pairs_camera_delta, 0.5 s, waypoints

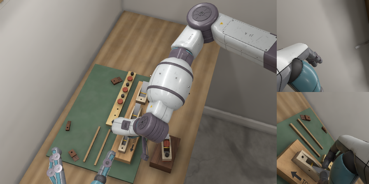R -45 163 1177, 11 24 96, -95 -26 17, 2, tips 25 42 134, 27 71 136, 9 56 79. L -143 166 744, 5 -90 43, 100 4 -3, 119, tips 22 14 152, 30 -130 154, 6 -130 154. Base. Camera 1130, 1 -58 -81

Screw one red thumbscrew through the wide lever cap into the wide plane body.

R: position x=+0 y=+0 z=+0 grip=+9 thumb thumb_x=+0 thumb_y=-5 thumb_z=+0 index index_x=-1 index_y=+8 index_z=+0 middle middle_x=+0 middle_y=-2 middle_z=+9 | L: position x=+0 y=+0 z=+0 | base forward=+0 left=+0 turn_left=+0.0
